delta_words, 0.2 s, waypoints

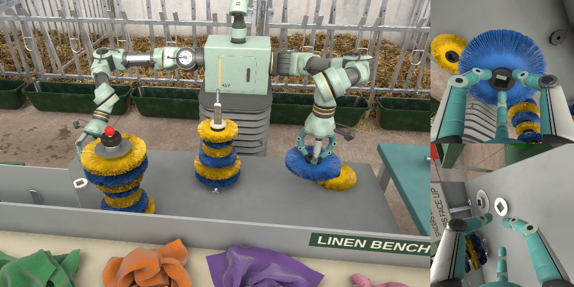R -474 738 973, -24 70 -68, 60 65 47, 56, tips 0 -28 147, 7 4 146, -62 37 147. L 303 601 804, 0 100 0, -27 0 -96, 43, tips 0 28 146, 25 -15 146, -26 -16 146. Base. Camera 807, 0 57 82, 100 0 0

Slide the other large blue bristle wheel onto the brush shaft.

R left 24 down 18 away 3 cw 6 close 1t500500500i500500501m500500500 L left 72 up 89 away 33 ccw 15 close 14t500472486i466520479m534521479 B500501500
